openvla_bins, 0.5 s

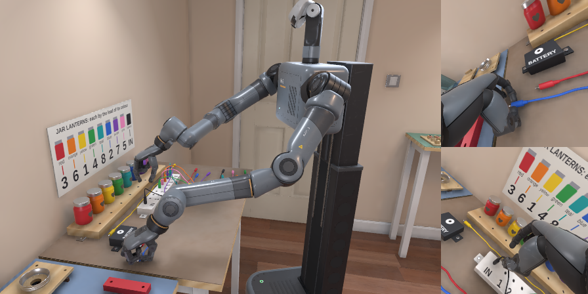R -285 118 1182, -5 97 24, -100 -5 0, 13, tips 25 26 124, 25 66 125, 6 44 75, -13 40 66. L -244 344 928, -2 95 31, 98 -4 18, 0, tips 17 -33 106, 25 -56 108, 6 -44 63, -13 -42 57. Base. Camera 617, 1 -95 -31

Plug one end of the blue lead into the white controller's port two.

136 125 123 119 128 128 35 128 128 128 128 128 128 128 128 128 128 128 128 138 69 128 130 128 128 0 128 125 127 127 131 127 128 128 128 128 128 128 128 128 128
